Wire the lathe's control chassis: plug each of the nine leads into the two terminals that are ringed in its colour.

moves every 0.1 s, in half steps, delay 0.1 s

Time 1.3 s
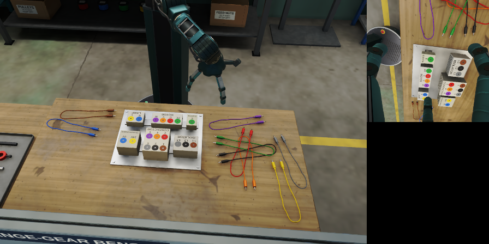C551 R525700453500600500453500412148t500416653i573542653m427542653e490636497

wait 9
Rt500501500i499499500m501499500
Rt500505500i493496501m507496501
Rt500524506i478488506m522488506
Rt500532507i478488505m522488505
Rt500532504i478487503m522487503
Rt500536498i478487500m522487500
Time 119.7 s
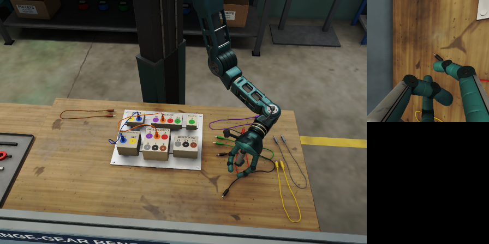C551 R544732378459576450548565559029t500530607i517510652m483510653e537681467

R502550500e504540496
R502550500e504540496
R500542500e502542498
R500536500e500542500
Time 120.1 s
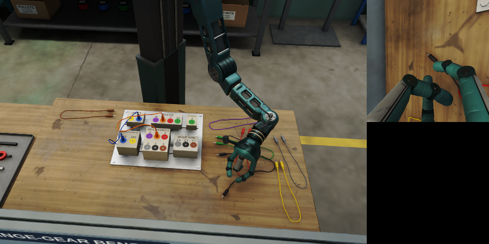C551 R545742378459576450548565559029t500530607i517510652m483510653e538689467

R500526500e498542502
R500512500e498526502
hold
hold
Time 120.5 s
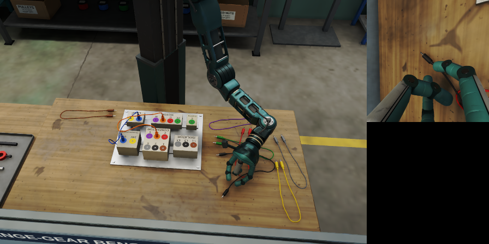C551 R545747378459576450548565560029t500530607i517510652m483510653e537697467

hold
hold
R493512492500502500500
R487522485
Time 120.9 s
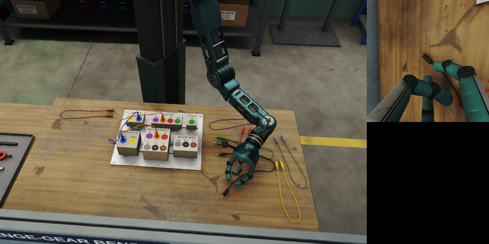C551 R545747378459576450548565559029t500530607i517510652m483510653e537696467

R485526481
R487526485502500498500
R489524489
R494520494
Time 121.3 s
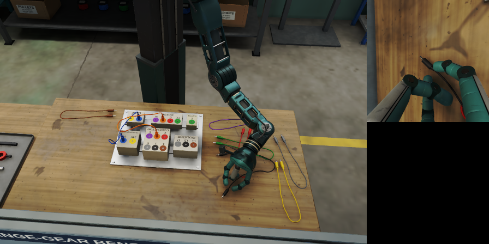C551 R542752374459577451549564559029t500530607i517510652m483510653e538695463

R496516498
R498512500i500500501
R498512500i501501502m497502501
Ri502501503m495503502
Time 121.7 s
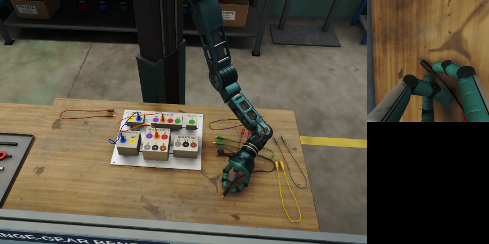C551 R541754373460577450549564559027t500530607i516509651m485509652e539694461

Ri504502503m493504503
Ri507504504m492505504
Ri495497501m505497501
Ri489494494m510494495
hold
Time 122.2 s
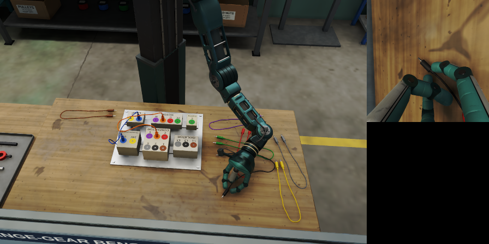C551 R541754374460577450549564559023t500530607i512507652m487508652e539694461

Ri497498497m503498498
Rm500501501
Rt500500499i498499500m499501502
Rt500499498m498501501
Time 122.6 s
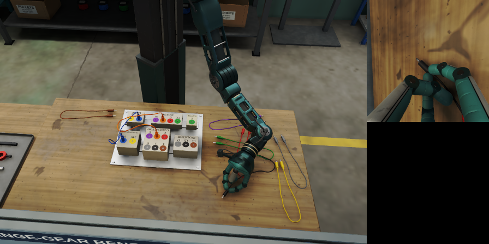C551 R541755373460577450549564559017t500530607i509505650m490506650e539694461

Ri497498499m497501502
Rt500499498
Rt500499498i498498499m496502502
hold
hold
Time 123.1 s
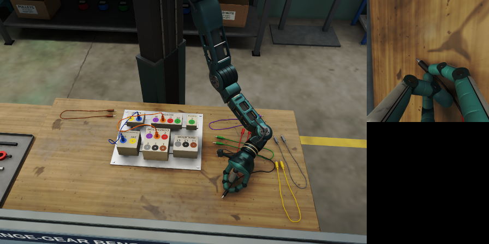C551 R541755373460577450549564559017t500528603i509505650m490506650e539694461

R500508498t500501503i496497498
R500512498i494497497
Ri494496496
R498508500
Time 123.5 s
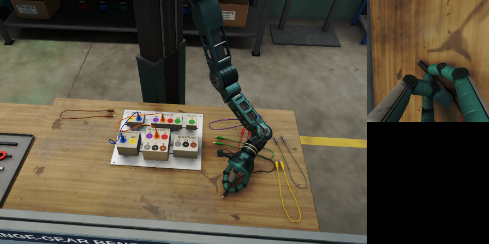C551 R541755373460577450549564559016t500529606i508505650m490506649e539693461

R500494500t500500499
R500480500t500500498i494496496
R500466500m499500501
R500464502i497499499m506496497
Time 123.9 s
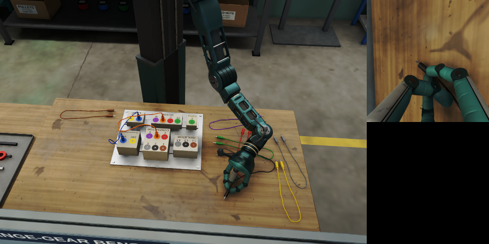C551 R541753373460577451549564560017t500529605i504502647m486508652e538694462

R500476502t500500501i495497497m504497498
hold
Rt500500502
hold
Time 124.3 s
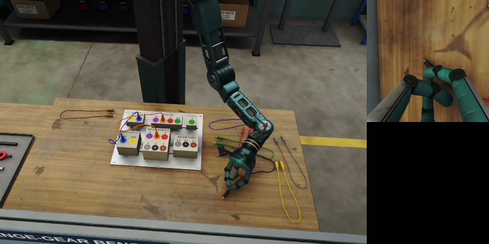C551 R541749374460577451549564560012t500529605i501500645m489506651e537695464

R500502500
R500512500
R500524502t500500498
R500530500
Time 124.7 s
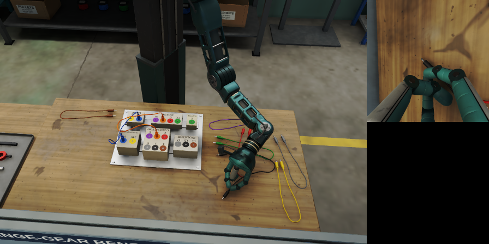C551 R541750373460577451549564560012t500529606i500500645m489507651e537695464

R500526500
R500514500
Rt500500501
hold
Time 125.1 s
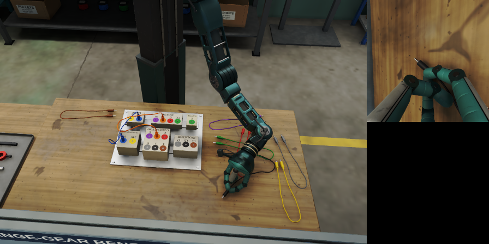C551 R541755373460577451549564560012t500529605i500500645m489507651e539694462

Rt500500502
hold
hold
Ri509505507m494503502
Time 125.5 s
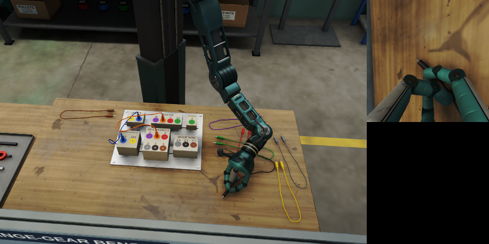C551 R541755374460577451549564560012t500529607i500500645m489507651e539694462

Rt500500498i516509507
hold
Ri515509505m494504501
Ri517510506m493504502
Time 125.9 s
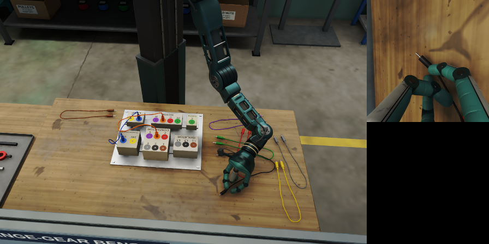C551 R541754374460577450549564559023t500529605i510506649m484509652e539694462

Ri514508504m492504502
Rt500500501i508504502m492504503
Rt500500502i506504503m494503503
Ri504502503m496502503
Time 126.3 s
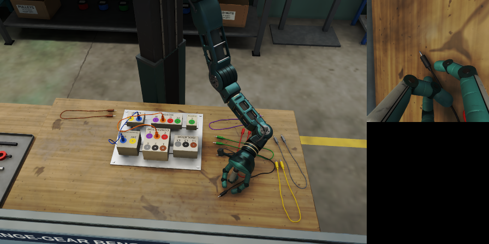C551 R541754373460577450549564559032t500529605i519511652m481511652e539694462

Ri502501503m498501503
Ri501501502m499500502
Ri500500501m501500501
R498508500
R500502502
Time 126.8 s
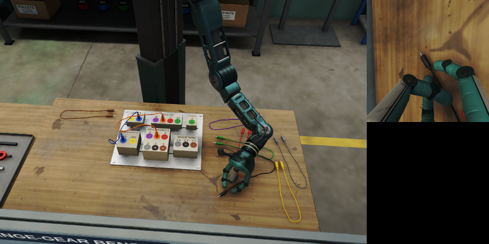C551 R541753374460577450549564559030t500530607i518510654m482510654e539694462

R502488504500502500500
R509462509498514502500i499500498m500500498
R515436511496528504500
R516422505498538502500i499500499
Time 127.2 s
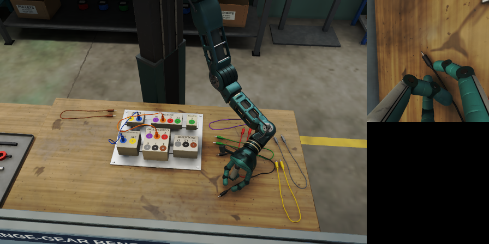C551 R542748375456576453552565555029t500529607i517510653m483510653e539694462

R512424497502540498500
R508438493502526498500
R502458494502510500500
R500480496
